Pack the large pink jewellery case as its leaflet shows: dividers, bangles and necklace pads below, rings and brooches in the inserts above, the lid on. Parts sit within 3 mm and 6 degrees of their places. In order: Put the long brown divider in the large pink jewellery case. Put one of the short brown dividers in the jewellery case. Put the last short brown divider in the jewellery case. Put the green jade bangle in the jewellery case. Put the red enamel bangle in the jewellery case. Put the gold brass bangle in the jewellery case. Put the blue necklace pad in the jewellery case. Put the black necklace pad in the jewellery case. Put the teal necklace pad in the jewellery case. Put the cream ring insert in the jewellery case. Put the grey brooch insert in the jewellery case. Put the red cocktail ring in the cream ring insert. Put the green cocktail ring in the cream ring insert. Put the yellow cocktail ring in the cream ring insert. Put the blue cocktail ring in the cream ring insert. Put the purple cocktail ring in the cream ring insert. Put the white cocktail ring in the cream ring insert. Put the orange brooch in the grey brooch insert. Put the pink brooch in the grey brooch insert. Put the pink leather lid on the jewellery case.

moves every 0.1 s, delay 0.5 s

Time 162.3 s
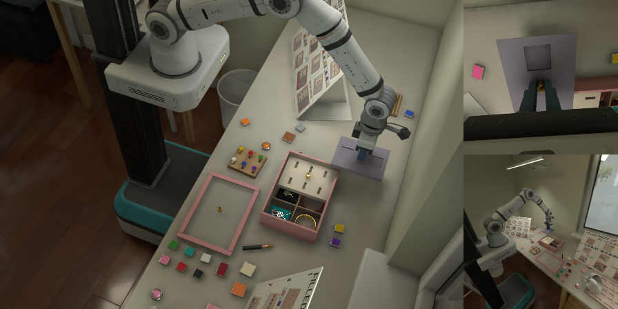C553 R589792461500600500460500408012e528670495

R452504468
R457504471500500500500
R468503478
R480502486
R491501494
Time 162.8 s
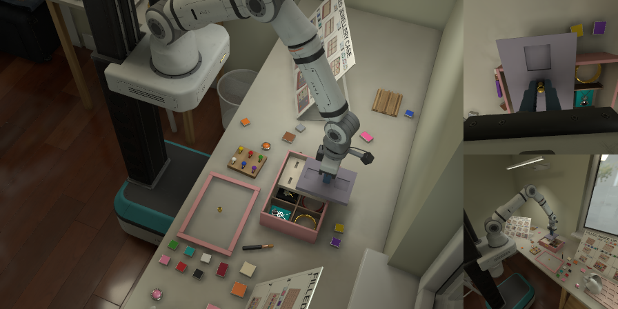C553 R562795442500600500460500408012e515665482

hold
hold
R500499500
hold
hold
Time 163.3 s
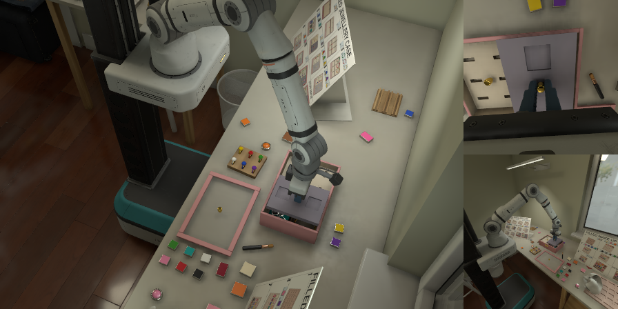C553 R545796431500600500460500408012e507664475

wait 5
R501500499
R501502499
R500507499
R500511499
R500512499
R499510499
R499505499
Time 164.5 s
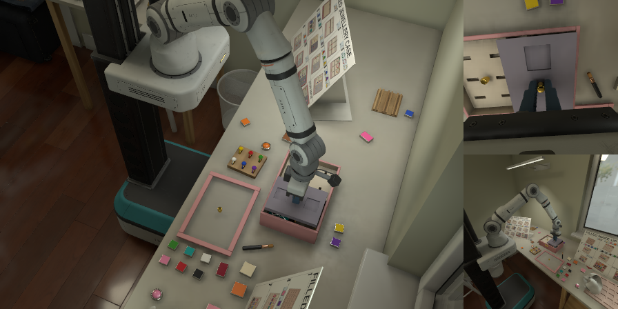C553 R545796430500600500460500408012e507665475

R500501499
hold
hold
hold
R499500500
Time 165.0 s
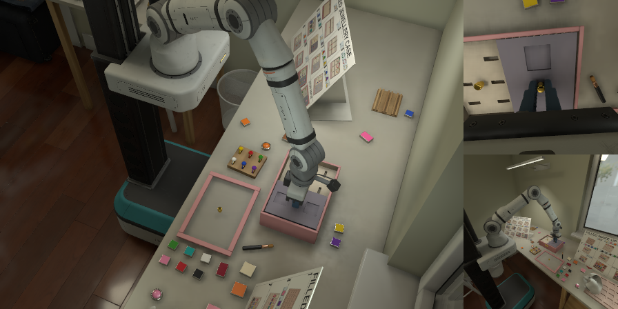C553 R544802430500600500460500408012e508668473

R499502500
R499503501
R500504501
R500504500
R500505500
R499504500
R500504500
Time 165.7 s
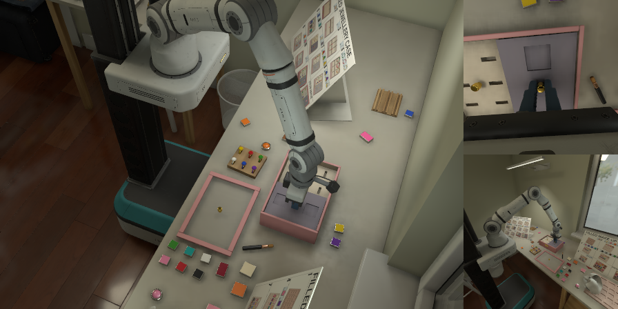C553 R544803430500600500460500408012e509669473

R500504500
R500504500
R500503500
hold
R500501500500500500515
